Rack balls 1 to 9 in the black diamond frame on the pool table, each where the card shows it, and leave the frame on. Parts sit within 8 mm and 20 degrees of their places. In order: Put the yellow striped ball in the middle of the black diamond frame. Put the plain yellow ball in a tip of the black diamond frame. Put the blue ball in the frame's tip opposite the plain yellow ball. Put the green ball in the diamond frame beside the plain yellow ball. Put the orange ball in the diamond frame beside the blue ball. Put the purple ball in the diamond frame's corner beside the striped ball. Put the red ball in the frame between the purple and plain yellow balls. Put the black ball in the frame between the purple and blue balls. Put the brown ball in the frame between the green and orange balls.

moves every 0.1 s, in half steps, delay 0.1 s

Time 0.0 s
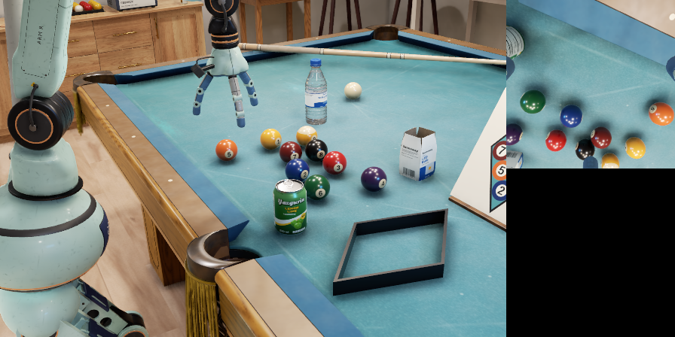C525 R482607557499600500468500595142t500418647i571541647m429541647e402512553

hold
B501498501
B503494502
B506488505
B509482507
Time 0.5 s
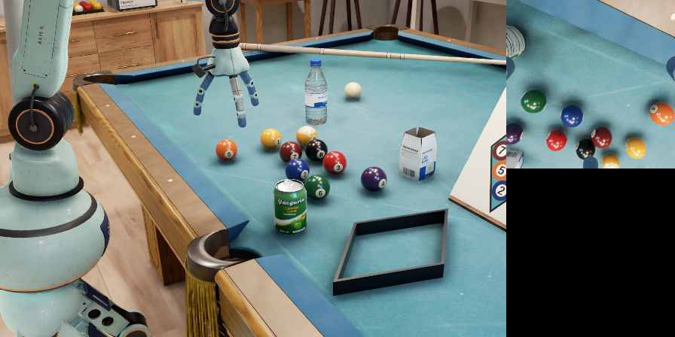C525 R483607557499600500468500595142t500418647i571541647m429541647e403512552

B512477509
B514473511
B515470513
B517468514
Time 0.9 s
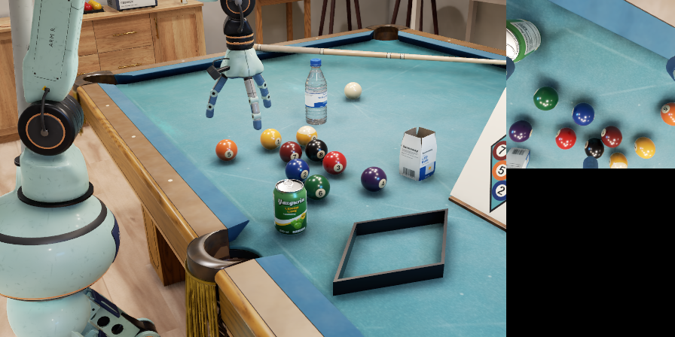C525 R492607551499600500465500594142t500418647i571541647m429541647e411512545

B518467514
B518465514
B517465514
B517467514
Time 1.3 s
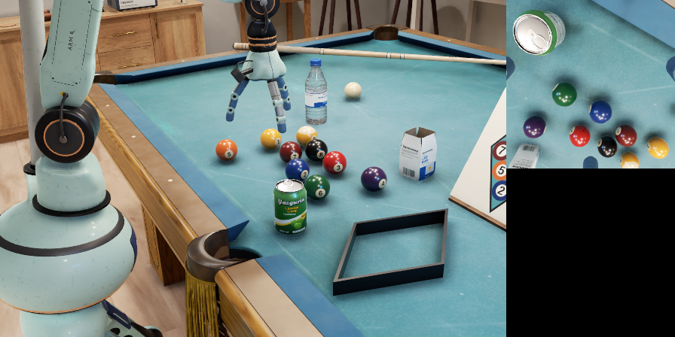C525 R504607544499600500461500592142t500418647i571541647m429541647e423512535

B516470513
B514474511
B511478509
B509482507
